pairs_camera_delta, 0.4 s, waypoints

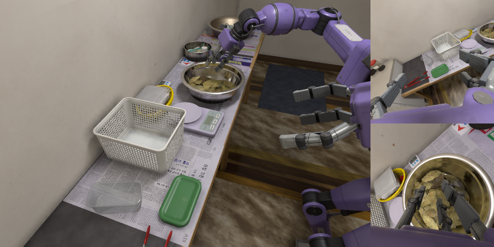R 129 -284 1193, -51 52 69, 83 7 56, 38. L 198 0 482, -77 13 63, 52 -44 73, 128. Camera 722, -1 -76 -65

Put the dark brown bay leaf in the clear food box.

R: position x=-15 y=+7 z=+27 rotation rx=-5.7 ry=+19.4 rz=+1.4 | L: position x=+0 y=+0 z=+0
